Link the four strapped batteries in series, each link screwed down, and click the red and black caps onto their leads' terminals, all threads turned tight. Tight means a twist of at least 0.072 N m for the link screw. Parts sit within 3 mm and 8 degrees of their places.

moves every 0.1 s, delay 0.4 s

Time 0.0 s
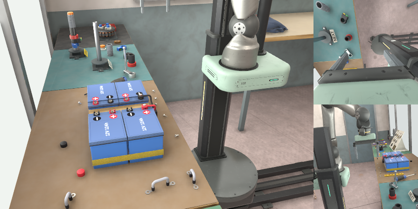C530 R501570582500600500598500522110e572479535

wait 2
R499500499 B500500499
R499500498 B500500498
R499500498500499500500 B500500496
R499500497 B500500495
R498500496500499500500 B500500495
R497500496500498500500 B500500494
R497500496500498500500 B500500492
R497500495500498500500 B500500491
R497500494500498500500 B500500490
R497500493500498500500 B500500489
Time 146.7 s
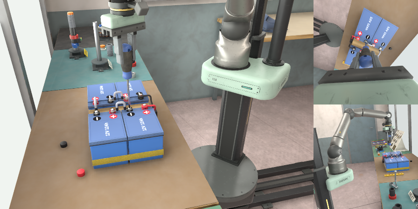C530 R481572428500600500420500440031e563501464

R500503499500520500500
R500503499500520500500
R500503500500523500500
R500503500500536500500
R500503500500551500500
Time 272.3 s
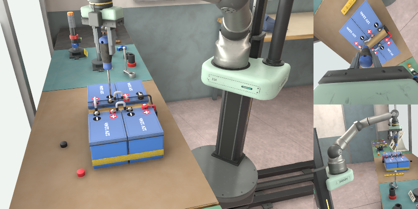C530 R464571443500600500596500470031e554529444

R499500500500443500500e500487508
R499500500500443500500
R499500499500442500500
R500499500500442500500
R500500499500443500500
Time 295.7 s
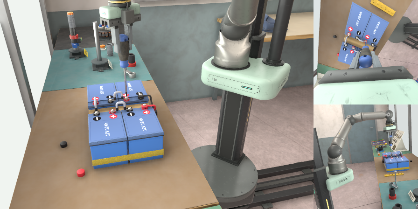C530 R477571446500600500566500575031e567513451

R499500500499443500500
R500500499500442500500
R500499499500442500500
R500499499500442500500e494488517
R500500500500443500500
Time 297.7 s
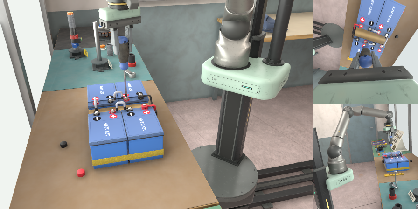C530 R477572446500600500413500451031e563497468

R500502501501558500500e506520479
R501502501501559500500
R501502500501559500500
R501502500501558500500e503517486
R501502500501559500500
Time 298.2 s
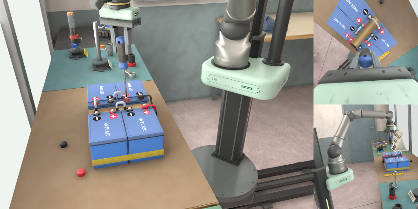C530 R476572446501600499417501556031e566505458

R501502500501559500500
R501502500501558500500
R501502500501558500500
R501502500501559500500
R501502500501559499500e498523487
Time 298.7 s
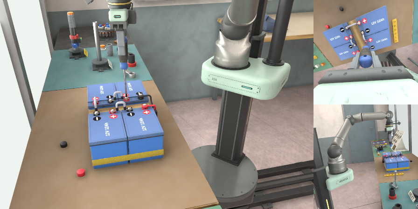C530 R477572446500600499502501600031e567515449

R501502500501559499500
R501502499501558499500
R501502499501558499500
R501502499500555499500e499506497
R501502500500534500500
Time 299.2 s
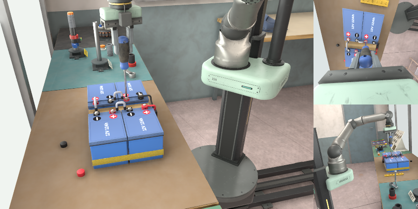C530 R477572446500600499595500533031e567525443

R501502500500512500500
hold
hold
R500498500
R500495500500496499500
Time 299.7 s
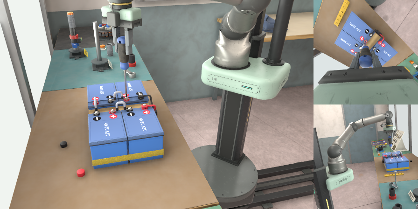C530 R477572446499600500582500443031e566531440

R500495500500476499500
R500498501500454500500
R500499501500444500500
R500499501500442500500
R499500500500442501500e503483511
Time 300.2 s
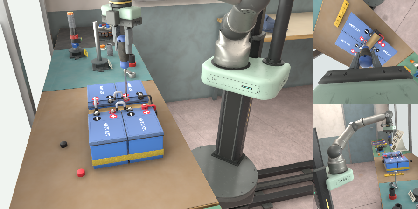C530 R477571446500600500585500447031e566530440

R499500500500443501500
R499500500500443500500
R499499500500443500500
R500499500500442500500
R500499500500442500500e499482514
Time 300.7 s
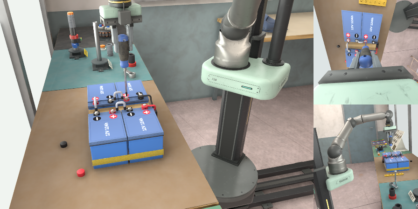C530 R477571446500600500592500539031e567520446

R499500500500443500500
R499500499500443500500
R500499500499442500500
R500499500499442500500
R500500499500443500500
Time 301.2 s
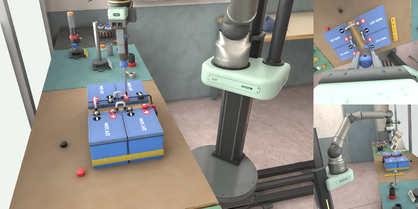C530 R477571446500600500496500600031e567509454

R500500499500443500500
R500500499500443500500e494489516
R500499500500442500500
R500499499500442500500
R501499500500443500500e497495508
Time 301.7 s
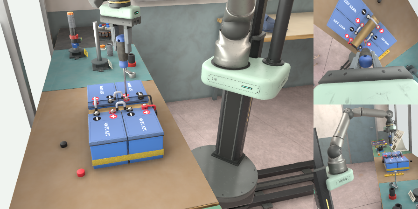C530 R477571446500600500409500541031e564499464

R501500499500443500500e501500499
R501501499500446500500e500500501
R500504501500467500500
R500506501500493500500
R500505500500523500500
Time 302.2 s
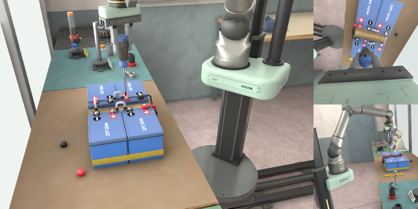C530 R477571446500600500422500437031e562494472

R499502500500546500500
R499502500500556500500
R500502500501558500500
R500502500501559500500e508516478
R500502500501559500500
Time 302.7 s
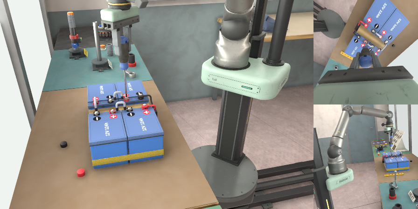C530 R477572446500600500440500420031e562495472

R500502500501559500500
R500502501500559500500
R500502501501559501500e506520479
R500502500501559500500
R500502500501558500500
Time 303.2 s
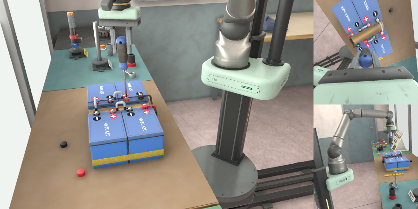C530 R477572446501600500403501526031e565502462

R501502500501558500500
R501502500501559501500
R501502500501559500500
R501502500501559500500
R501502500501558500500
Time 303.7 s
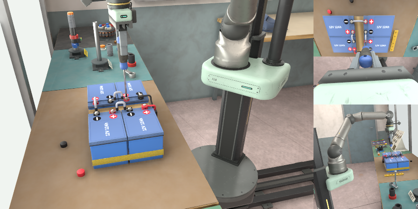C530 R476572446501600499480501598031e566511452

R501502500501558500500
R501502500501559500500
R501502499501559499500e498523488
R501502499501559499500
R501502499501559499500
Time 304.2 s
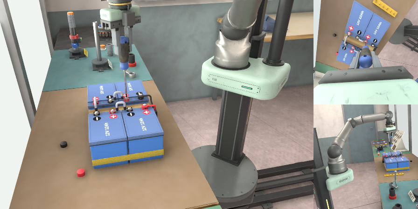C530 R477572446500600499571501570031e567521445

R501502499501555499500e500506497
R501502500500534499500
R501502500500512499500
hold
hold
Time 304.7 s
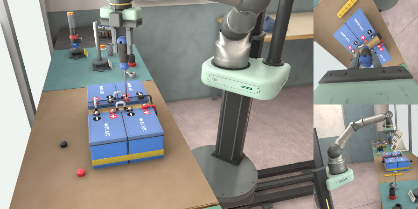C530 R477572446500600500591500458031e566531440

R501498500
R501495500500496499500
R501495500500476499500
R499498501500454500500
R499499501500444501500
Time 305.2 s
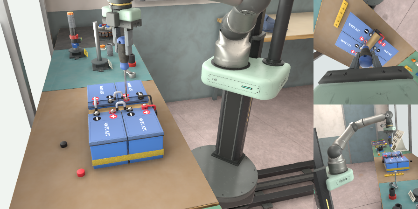C530 R477572446500600500581500441031e566531440

R500499501500442501500
R500499501500443500500
R499500500500443500500e501483511
R499500500500442500500
R500500500500442500500
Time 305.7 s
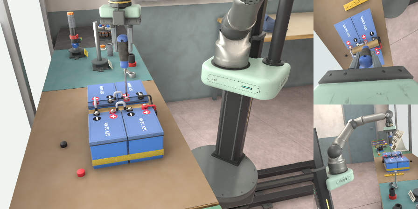C530 R477571446500600500600500507031e567524443

R499499500500443500500
R499499500500443500500
R499500500499442500500
R500500500499443500500e497484516
R500499499500443501500
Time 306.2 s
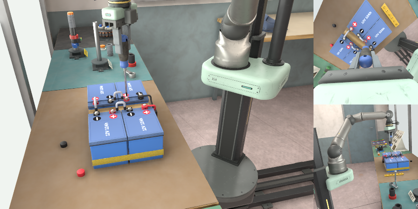C530 R477571446500600500549500587031e567513451

R500499499500442501500
R500499500500442500500
R500500499500443499500
R500500499500443500500
R500500500500442500500
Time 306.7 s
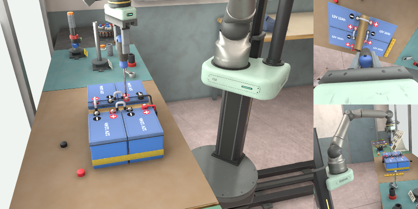C530 R477571446500600500435500576031e566503460

R501499500500443500500e494491514
R500499499500443500500e498497506
R501500499500442500500e500501499
R501501499500446500500
R501504500500467500500
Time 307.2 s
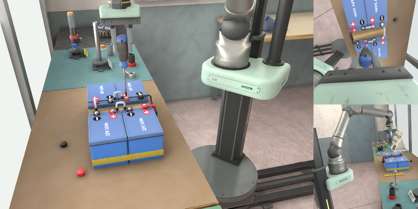C530 R477571446500600500403500476031e562495471

R500506501500493500500
R500505500500523499500e503507489
R499502500500547500500e506511482
R499502500500557500500
R500502500500558500500
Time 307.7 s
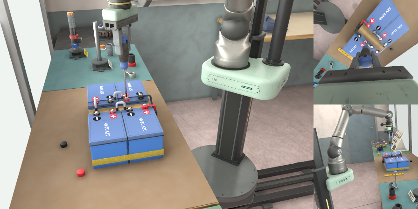C530 R477571446500600500452500412031e561494474

R500502500500558500500
R500502500501559500500e507517478
R500502500501559500500
R500502500501559500500
R500502501501559500500
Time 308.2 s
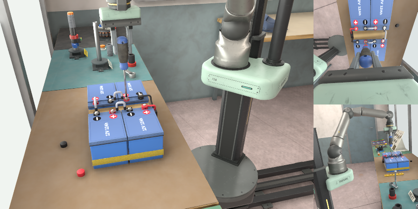C530 R477572446500600499402500482031e563498466

R500502501501559500500e505521479
R501502500501559500500
R501502500501558500500e504517485
R501502500501558500500
R501502500501559500500
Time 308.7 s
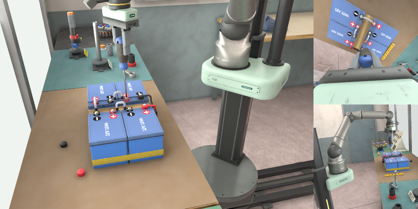C530 R476572446501600499440501580031e566507456

R501502500501559500500
R501502500501559500500
R501502500501559500500
R501502500501559500500e498523487
R501502500501558499500
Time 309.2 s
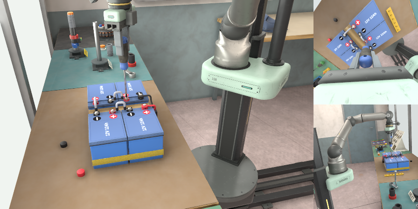C530 R477572446500600499545501589031e567516448

R501502499501558499500
R501502499501559499500
R501502499501555499500e499508496
R501502499501534499500
R501502500
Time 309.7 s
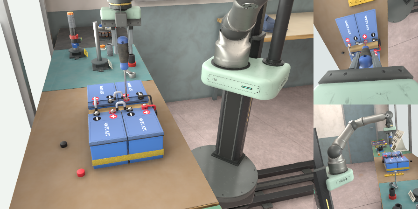C530 R477572446500600499600500501031e567527442

R501502500500503499500
hold
hold
R501498500
R501495500500496499500
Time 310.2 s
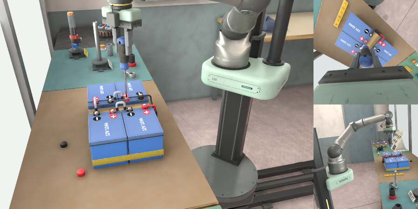C530 R477572446500600500581500441031e566531440

R500495500500476499500
R499498500500454500500
R500499501500444501500
R500499501500442501500
R500499501500442500500
R499500500500443500500e501483512
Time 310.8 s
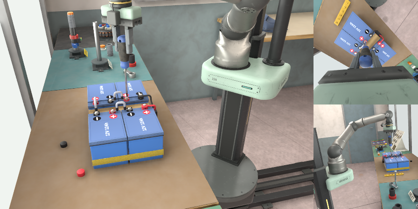C530 R477571446501600500589499455031e566528441

R499500500500443501500
R499500500500443501500
R500499500500443500500
R499499500500442500500
R499499500500442500500
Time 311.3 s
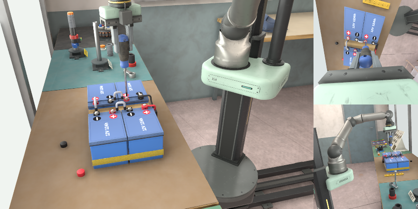C530 R477571446501600500581500558031e567517448

R499500500500443500500e497484515
R500500499500443500500
R500500499500442500500
R500499500500442500500
R500499499500443500500
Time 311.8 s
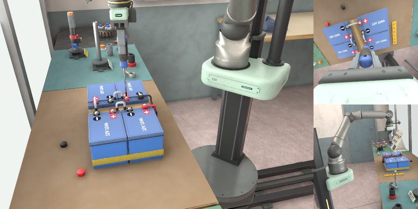C530 R477571446500600500495500600031e566506457

R500500499500443500500
R500500499499443500500
R501499500499442499500e495493512
R501499500500442500500e498498505
R501500499500443500500e500500501
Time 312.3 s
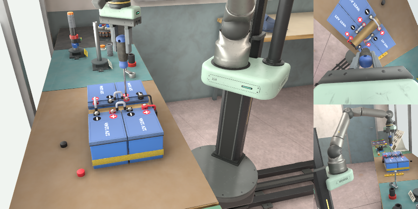C530 R477571446500600500409500541031e564498467

R501501500500447500500
R500504500500467500500
R500506500500489500500
hold
R500502500500500500500
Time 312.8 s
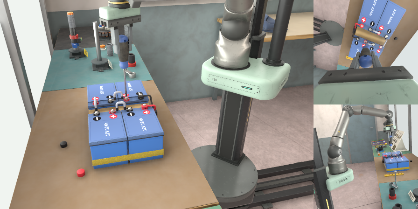C530 R477571446500600500430500429031e562495472

R500502500
hold
R500502500500504500500
R500502500500525500500e504506489
R500502500500547500500
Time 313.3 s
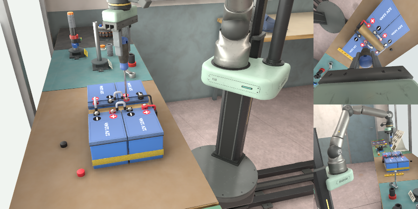C530 R477572446500600500454500411031e561494474

R500502499501556500500
R499502500500558500500
R499502500500559500500
R500502500500559500500e508517478
R500502500501559500500
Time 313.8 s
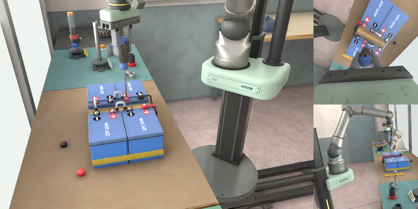C530 R477572446500600500425500433031e562496470

R500502500501559500500
R500502501501559500500
R501502501501559501500
R501502500501559501500
R501502500501558500500e503523481
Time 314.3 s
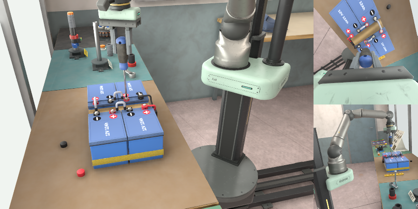C530 R476572446501600499407501537031e565504460

R500502500501559500500
R501502500501559500500
R501502500501559500500
R501502500501557500500e499522485
R501502500501544500500
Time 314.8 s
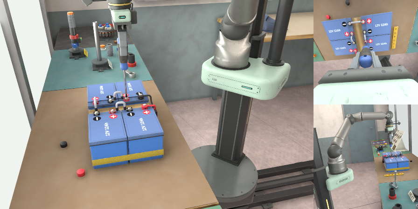C530 R477572446500600499491501600031e567513451

R501502500501529500500
R500500500500494500500
hold
hold
hold
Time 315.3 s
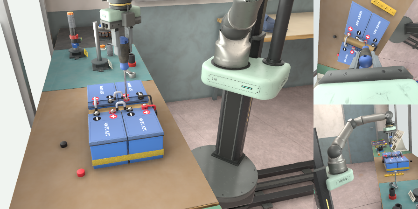C530 R477572446500600499574500567031e567523444

hold
R500501500500519500500
R501501501500534499500
R500502501500524499500
R500502501501510500500
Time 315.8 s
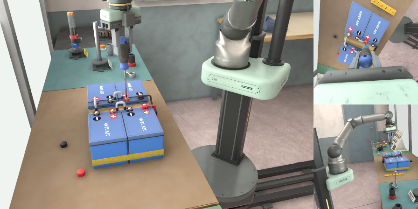C530 R477572446500600500574500567031e567522444

hold
hold
R500498500500502499504e499503499
R500494500
R501488501
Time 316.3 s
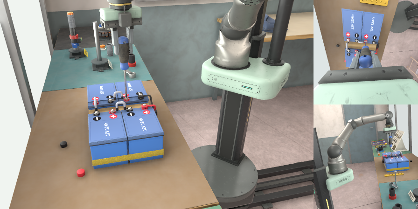C530 R477572446500600499591501541031e567525443

R500480502
R498470505500498501500
R494469510499490502500
R486479526497474506500
R477495542496459511500e497475519
